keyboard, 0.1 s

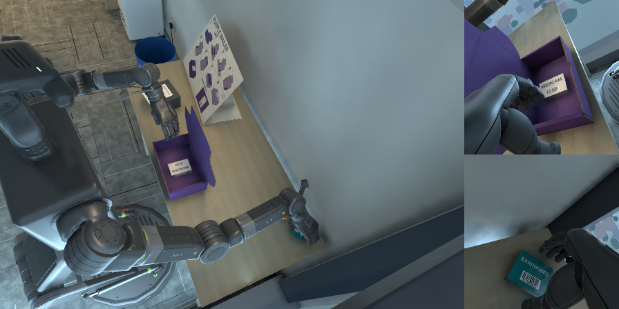R 421 1053 305, 0 100 0, 87 0 -49, 74, tips 15 2 125, 21 91 126, 4 91 125, -13 92 121, -27 93 108. L -138 947 645, 0 100 0, -60 0 80, 67, tips 15 -6 124, 21 -88 125, 4 -88 126, -12 -89 122, -27 -89 109. Base. Camera 1862, 12 86 50, 99 -14 0

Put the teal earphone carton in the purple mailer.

R> f2 x1 L> x1
